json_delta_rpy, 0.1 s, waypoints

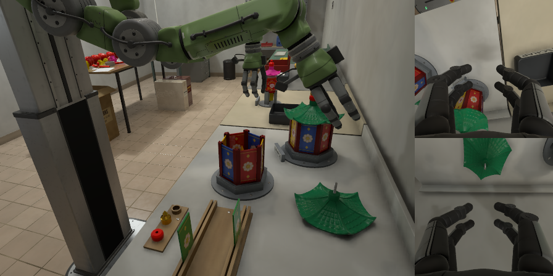R 794 -90 258, 57 -4 -82, 1 100 -5, 38, tips 18 -27 146, 18 26 146, -18 27 147, -18 -27 147. L 534 325 181, 7 -2 -100, 26 97 0, 44, tips 18 30 147, 18 -30 146, -18 -30 147, -18 30 147. Base. Camera 704 -679 473, -32 84 -43, 94 33 -6

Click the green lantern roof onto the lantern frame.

{"right": {"position": {"x": 18.1, "y": -3.5, "z": -14.1}, "rotation": {"roll": 1.3, "pitch": -3.2, "yaw": -2.1}, "thumb": {"thumb_x": 0.0, "thumb_y": -0.3, "thumb_z": 0.1}, "index": {"index_x": 0.0, "index_y": 0.6, "index_z": 0.1}, "middle": {"middle_x": 0.0, "middle_y": 0.2, "middle_z": -0.1}, "ring": {"ring_x": 0.0, "ring_y": -0.1, "ring_z": 0.1}}, "left": {"position": {"x": 0.2, "y": -0.6, "z": 0.0}, "rotation": {"roll": 0.0, "pitch": -0.8, "yaw": 0.5}, "index": {"index_x": 0.0, "index_y": -0.3, "index_z": 0.1}, "middle": {"middle_x": 0.0, "middle_y": -0.5, "middle_z": -0.8}, "ring": {"ring_x": 0.0, "ring_y": 0.2, "ring_z": -0.5}}, "base": {"forward": -0.1, "left": -0.5, "turn_left": 0.0}}
